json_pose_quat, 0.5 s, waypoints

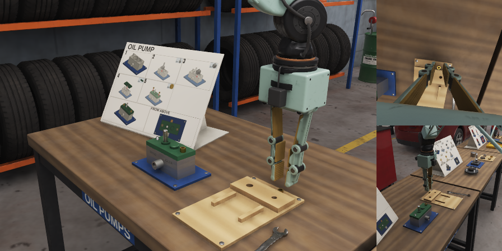R 1005 167 61, 0 0 -100, 72 -69 0, 26. Base. Camera 873 -644 467, -10 93 -34, 99 11 -1
{"arm": {"position": [1.005, 0.167, 0.061], "rotation": [0.002, -0.920, -0.392, 0.001], "gripper": 0.026}, "base": [0.000, 0.000, 0.000]}

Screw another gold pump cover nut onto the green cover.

{"arm": {"position": [1.004, 0.167, 0.035], "rotation": [-0.003, -0.920, -0.392, -0.001], "gripper": 0.027}}
